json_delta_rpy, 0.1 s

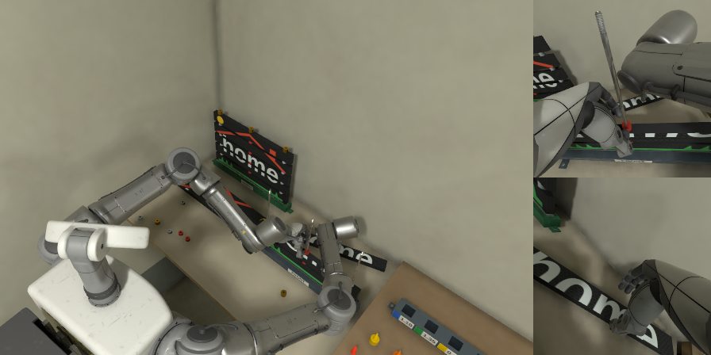R 848 -271 64, 0 0 -100, 98 18 0, 59, tips 12 13 134, 25 88 135, 6 89 135, -11 89 131. L 665 -206 157, 9 -40 -91, -98 -22 0, 15, tips 16 -29 122, 17 -73 124, 7 -47 80, -11 -44 71. Base. Camera -131 -519 1270, 62 39 -68, 56 -83 4

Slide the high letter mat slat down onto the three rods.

{"right": {"position": {"x": -0.2, "y": 0.0, "z": -9.0}, "grip": 0.58}, "left": {"position": {"x": -6.9, "y": 10.0, "z": 10.9}}}
